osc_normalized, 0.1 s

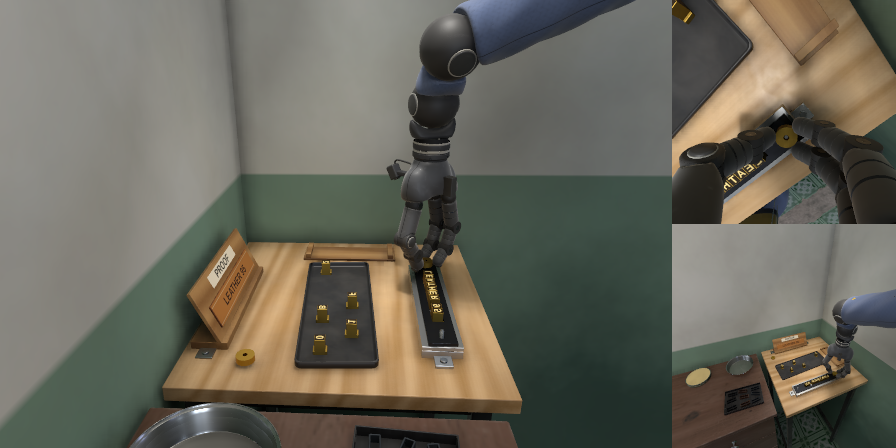R 861 -363 46, 0 0 -100, -20 -98 0, 17, tips 0 -21 177, 15 18 179, -15 19 178. Base. Camera 530 341 406, 56 -75 -36, -80 -60 -1

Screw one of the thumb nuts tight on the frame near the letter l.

[0.004, -0.002, -0.006, 0.000, 0.001, -0.302, 1.00, 0.000, 0.017, -0.005, 0.000, -0.015, -0.006, 0.000, -0.018, -0.006, 0.000, 0.000, 0.000]
